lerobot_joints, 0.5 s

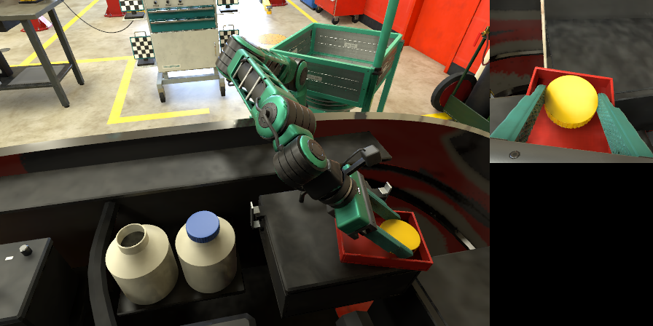R joints -3 61 67 61 17 65 88, 826 463 978, -37 68 -64, 88 47 0, 73. Camera 1272 414 1469, -61 -44 -66, -57 82 -2
{"j1.pos": -3.2, "j2.pos": 61.3, "j3.pos": 66.7, "j4.pos": 60.8, "j5.pos": 16.8, "j6.pos": 65.2, "j7.pos": 88.4, "grip.pos": 57}

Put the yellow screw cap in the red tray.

{"j1.pos": -3.3, "j2.pos": 61.5, "j3.pos": 66.7, "j4.pos": 61.4, "j5.pos": 16.8, "j6.pos": 64.3, "j7.pos": 88.4, "grip.pos": 46}
